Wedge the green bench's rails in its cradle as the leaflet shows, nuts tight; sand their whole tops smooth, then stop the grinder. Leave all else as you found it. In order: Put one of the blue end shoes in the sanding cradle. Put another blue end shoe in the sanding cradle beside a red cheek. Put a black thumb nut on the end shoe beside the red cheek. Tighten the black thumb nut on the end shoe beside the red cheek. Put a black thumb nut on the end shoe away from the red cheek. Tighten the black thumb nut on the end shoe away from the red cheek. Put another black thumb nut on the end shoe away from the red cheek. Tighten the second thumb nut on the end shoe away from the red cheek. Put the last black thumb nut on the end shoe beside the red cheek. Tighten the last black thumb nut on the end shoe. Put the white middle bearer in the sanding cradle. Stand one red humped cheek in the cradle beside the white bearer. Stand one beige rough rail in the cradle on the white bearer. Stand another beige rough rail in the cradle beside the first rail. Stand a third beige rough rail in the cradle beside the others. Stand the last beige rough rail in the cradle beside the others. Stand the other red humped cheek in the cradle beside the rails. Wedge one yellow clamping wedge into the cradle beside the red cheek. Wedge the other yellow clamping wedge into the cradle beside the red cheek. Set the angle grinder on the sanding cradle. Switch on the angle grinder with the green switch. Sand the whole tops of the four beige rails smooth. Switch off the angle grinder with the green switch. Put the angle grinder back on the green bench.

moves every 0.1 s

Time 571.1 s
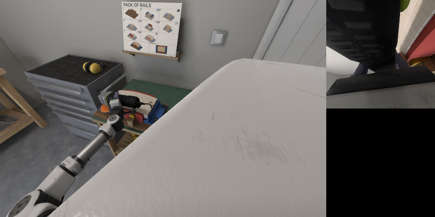C542 R430619411481508598511599494061e406615270 E448542

R490498503498500497500e496491501
R490498503498500497500e496491501
R490498503498500497500e496490501
R490498502498500497500e496490501
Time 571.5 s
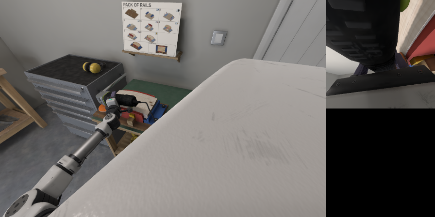C542 R425619413481509598515599493061e405613270 E448542

R490498502498500497500e496490501
R489498502498500497500e496489501
R489498503498500497500e497490502
R491498503498500497500e497491502
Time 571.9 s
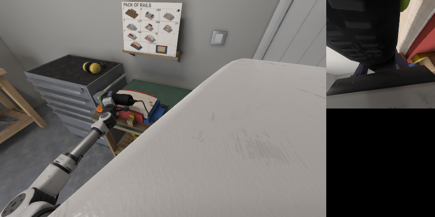C542 R420619415481511598517598492061e405611271 E448542

R491498503498500497500e497491502
R491498503498501496500e497490502
R491498503498501496500e497489502
R492498503e497489502
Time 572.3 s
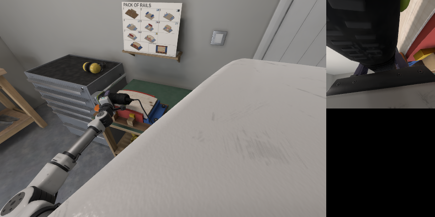C542 R415620417481512597519598491061e405610271 E448542

R493498502498501496500e496489502
R494498502e496489502
R496498501498500497500e497490502
R498498500e497489502
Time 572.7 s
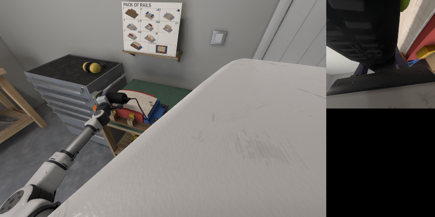C542 R412620418482513597521597491061e404609272 E448542

Re497491501
hold
hold
hold
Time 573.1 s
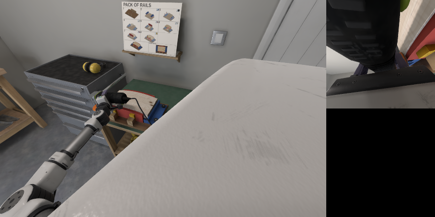C542 R411620418481513597521597491061e404609272 E448542

hold
hold
hold
hold
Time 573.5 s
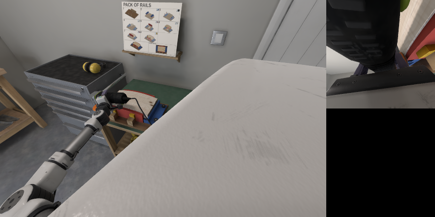C542 R411620418481513597521597491061e404609272 E448542

hold
hold
hold
hold
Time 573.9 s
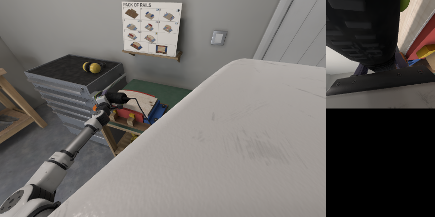C542 R411620418481513597521597491061e404609272 E448542

hold
hold
hold
hold
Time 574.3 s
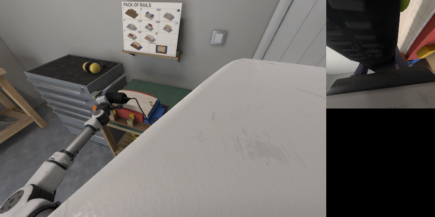C542 R411620418481513597521597491061e404609272 E448542

R503497497
R504497495
R505497493
R507497493498501499500
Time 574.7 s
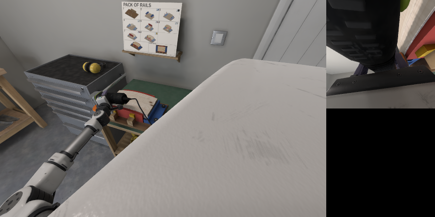C542 R412620417481513597521597491061e404609271 E448542

R510497493499501500500e497495496
R512496492e498498496
R512496491499501500500e497497495
R512496492e497496496
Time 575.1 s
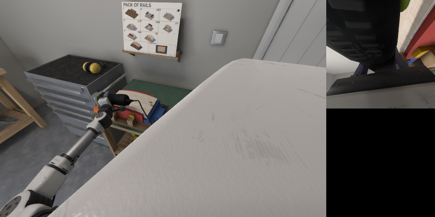C542 R416620414481512597518598491061e404610269 E448542

R512496494499501500500e498496498
R513496495e499497499
R513497495500500500500e499498499
R513497495e499499499
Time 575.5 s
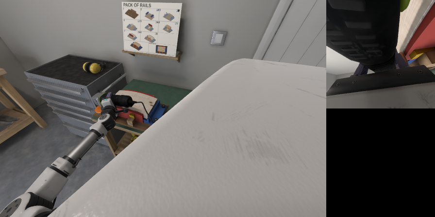C542 R421619411480511597516598492061e404612268 E448542

R512496495500501500500e499499499
R512496495499501500500e499498499
R511497495499500501500e499497500
R513497495e499498500
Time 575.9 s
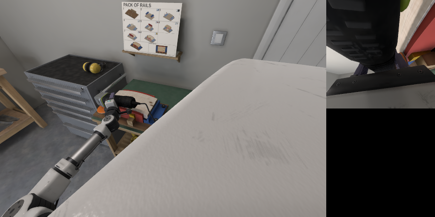C542 R425619410480510598514599493061e405614267 E448542

R512497495499500500500e499498500
R511498495499500500500e499498500
R512498496500501501500e499498500
R512498496e500500500
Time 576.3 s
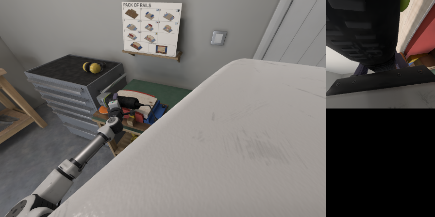C542 R430619408480508598511599494061e405615267 E448542

R512498495499500500500e500499501
R512498495499500500500e499498501
R511498496499501500500e499498501
R512498496499501500500e499498501
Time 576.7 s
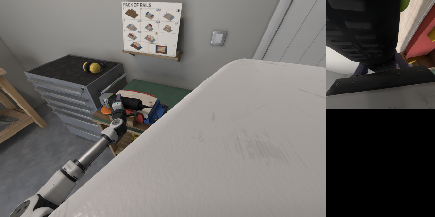C542 R435619406480506598509600495061e406617268 E448542

R511498495e500498501
R512498495499500500500e500499501
R513498496499501500500e500499502
R512498496499501500500e500500501
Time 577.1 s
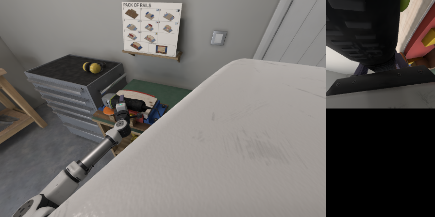C542 R439619404479506598506600496061e407618268 E448542

R512498496500501500500e500500501
R512498495e501500502
R512498495500500500500e500500501
R511498495499500501500e500499502
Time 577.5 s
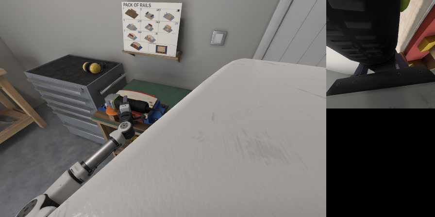C542 R445619403479504598504600497061e408620268 E448542

R511498495e501500502
R512498495499501500500e501501501
R511499495500500501500e501501502
R511500496500500501500e501501503
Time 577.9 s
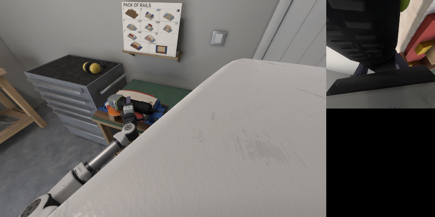C542 R449619401480503598502600497061e409622269 E448542

R511499496e501500503
R511499496499500500500e501500502
R511500495499500501500e502501503
R512500495e502501503
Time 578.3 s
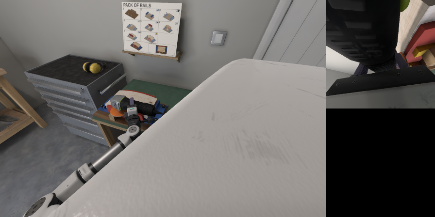C542 R453620399479501598499600499061e410623270 E448542

R511500496499500500500e502501503
R511500496499500500500e502501503
R511500496499501500500e501501503
R511499496499501500500e501501503
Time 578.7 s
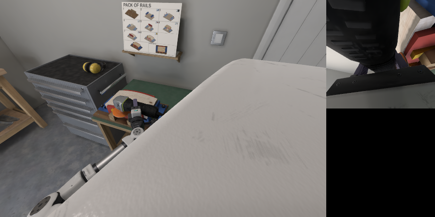C542 R458621397479500598496600500061e412625271 E448542

R512500496499501500500e502501503
R512500495499500500500e503501503
R512500495500500500500e503502503
R512499496500501500500e502502503
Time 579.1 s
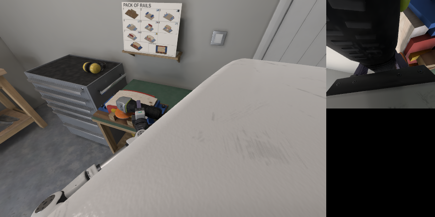C542 R463622395479498598494600500061e414627272 E448542

R511499496499501501500e503502504
R510500495499500501500e503502504
R511500495500500501500e503502504
R512500496500500501500e504502504
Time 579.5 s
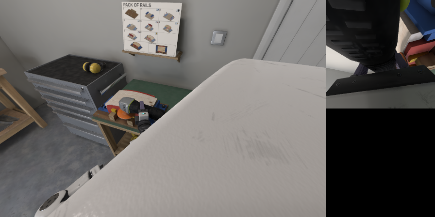C542 R468622394479497598491600501061e415628273 E448542

R512501496e504502504
R510501495499500501500e503502504
R510501495499500501500e503502504
R511501496499500500500e504503504
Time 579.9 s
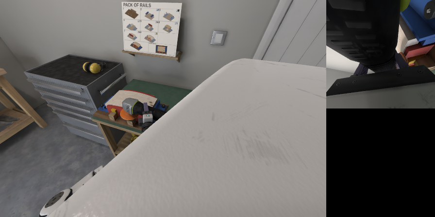C542 R473624392480495598488599502061e417629275 E448542

R511501496499500500500e505503504
R511501496499500500500e504502504
R510501496499500500500e504502504
R511502496499500500500e504503504
